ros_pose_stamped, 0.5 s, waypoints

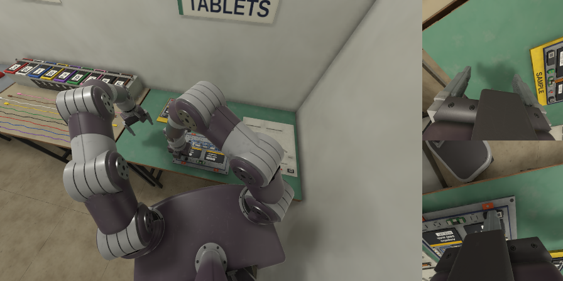R 357 57 31, 0 0 -100, 44 90 0, 0. L 546 244 86, 1 0 -100, 50 -87 1, 94. Base. Camera 9 -12 722, 51 -11 -85, -21 -98 0
right_pose: {position: {x: 0.3574, y: 0.0569, z: 0.0310}, orientation: {x: 0.224, y: 0.975, z: 0.000, w: 0.001}}
right_gripper: {position: 0.0000}
left_pose: {position: {x: 0.5461, y: 0.2435, z: 0.0860}, orientation: {x: 0.966, y: 0.257, z: 0.003, w: 0.003}}
left_gripper: {position: 0.0940}
base: {forward: 0.0000, left: 0.0000, turn_left: 0.000}

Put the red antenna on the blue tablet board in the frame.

right_pose: {position: {x: 0.3554, y: 0.0399, z: 0.0516}, orientation: {x: 0.254, y: 0.967, z: -0.002, w: 0.004}}
right_gripper: {position: 0.0270}
left_pose: {position: {x: 0.5461, y: 0.2433, z: 0.0867}, orientation: {x: 0.966, y: 0.257, z: 0.004, w: 0.003}}
